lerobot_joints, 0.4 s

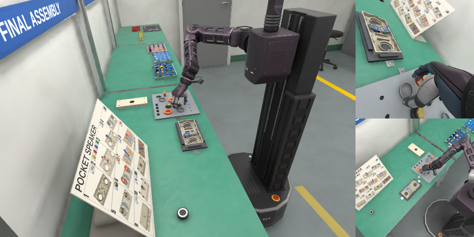R joints 95 42 -121 121 39 -46 73, 457 -62 36, 0 0 -100, 85 52 0, 49, tips 13 8 105, 20 70 105, 5 70 105, -8 33 55, -18 33 50. Torso joints 623. Base. Camera 590 924 624, -10 -82 -56, -99 15 -5
{"j1.pos": 95.2, "j2.pos": 41.8, "j3.pos": -120.9, "j4.pos": 121.5, "j5.pos": 38.7, "j6.pos": -46.0, "j7.pos": 73.1, "grip.pos": 61, "thumb_x.pos": 12.6, "thumb_y.pos": 8.3, "thumb_z.pos": 104.5, "index_x.pos": 19.8, "index_y.pos": 70.3, "index_z.pos": 105.3, "middle_x.pos": 5.1, "middle_y.pos": 70.1, "middle_z.pos": 105.0, "ring_x.pos": -8.2, "ring_y.pos": 33.4, "ring_z.pos": 55.3, "little_x.pos": -18.0, "little_y.pos": 33.1, "little_z.pos": 49.8, "t1.pos": 622.7, "forward.pos": 0.0, "left.pos": 0.0, "turn_left.pos": 0.0}

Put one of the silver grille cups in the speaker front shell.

{"j1.pos": 93.3, "j2.pos": 41.0, "j3.pos": -122.3, "j4.pos": 119.6, "j5.pos": 35.5, "j6.pos": -44.2, "j7.pos": 74.4, "grip.pos": 61, "thumb_x.pos": 12.6, "thumb_y.pos": 8.3, "thumb_z.pos": 104.5, "index_x.pos": 19.7, "index_y.pos": 69.9, "index_z.pos": 105.3, "middle_x.pos": 5.1, "middle_y.pos": 70.1, "middle_z.pos": 105.0, "ring_x.pos": -8.2, "ring_y.pos": 33.4, "ring_z.pos": 55.4, "little_x.pos": -17.6, "little_y.pos": 33.1, "little_z.pos": 49.1, "t1.pos": 622.3, "forward.pos": 0.0, "left.pos": 0.0, "turn_left.pos": 0.0}
